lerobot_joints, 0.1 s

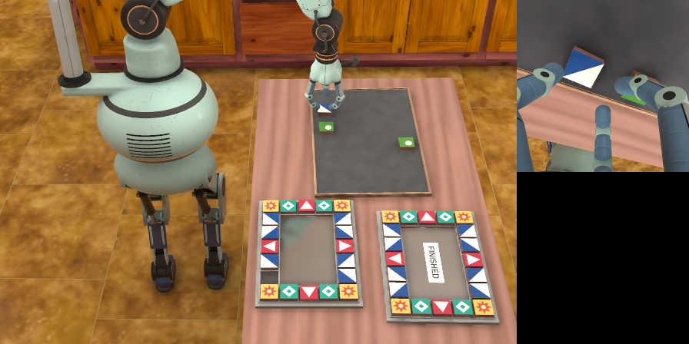R joints 90 44 110 14 27 83, -42 -471 823, -3 1 -100, -99 11 3, 50, tips 0 -52 147, 20 12 147, -20 12 146. Torso joints 277. Base. Camera -1670 -380 2104, 72 5 -69, 3 -100 -4
{"j1.pos": 90.4, "j2.pos": 43.6, "j3.pos": 110.3, "j4.pos": 13.8, "j5.pos": 27.2, "j6.pos": 83.3, "grip.pos": 35, "thumb_x.pos": 0.0, "thumb_y.pos": -52.4, "thumb_z.pos": 147.0, "index_x.pos": 19.7, "index_y.pos": 11.6, "index_z.pos": 146.6, "middle_x.pos": -19.8, "middle_y.pos": 11.7, "middle_z.pos": 146.3, "t1.pos": 276.8, "forward.pos": 0.0, "left.pos": 0.0, "turn_left.pos": 0.0}

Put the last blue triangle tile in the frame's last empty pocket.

{"j1.pos": 89.9, "j2.pos": 44.4, "j3.pos": 109.9, "j4.pos": 15.3, "j5.pos": 26.7, "j6.pos": 80.1, "grip.pos": 35, "thumb_x.pos": 0.0, "thumb_y.pos": -52.3, "thumb_z.pos": 147.0, "index_x.pos": 19.5, "index_y.pos": 11.6, "index_z.pos": 146.7, "middle_x.pos": -20.3, "middle_y.pos": 11.5, "middle_z.pos": 145.9, "t1.pos": 276.8, "forward.pos": 0.0, "left.pos": 0.0, "turn_left.pos": 0.0}
